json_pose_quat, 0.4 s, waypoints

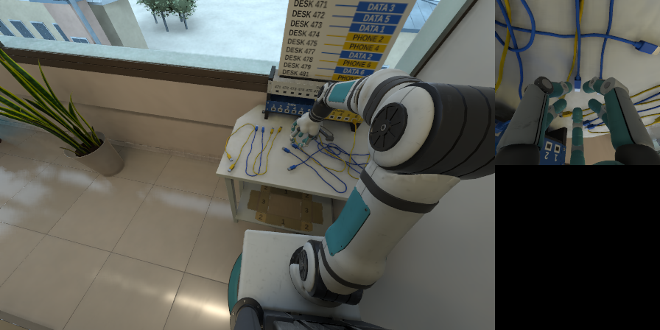R 584 6 63, 16 17 -97, 10 98 19, 38, tips 0 -27 147, 26 -9 147, 16 22 146, -16 22 147, -26 -8 147. Base. Camera 14 193 616, 58 5 -81, 9 -100 0
{"arm": {"position": [0.584, 0.006, 0.063], "rotation": [0.074, 0.055, 0.992, 0.089], "gripper": 0.038, "thumb": [0.000, -0.027, 0.147], "index": [0.026, -0.009, 0.147], "middle": [0.016, 0.022, 0.146], "ring": [-0.016, 0.022, 0.147], "little": [-0.026, -0.008, 0.147]}, "base": [0.000, 0.000, 0.000]}

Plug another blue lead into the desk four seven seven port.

{"arm": {"position": [0.583, 0.006, 0.024], "rotation": [0.089, 0.070, 0.988, 0.105], "gripper": 0.056, "thumb": [0.000, -0.036, 0.147], "index": [0.034, -0.012, 0.147], "middle": [0.021, 0.029, 0.146], "ring": [-0.021, 0.029, 0.147], "little": [-0.034, -0.011, 0.147]}}
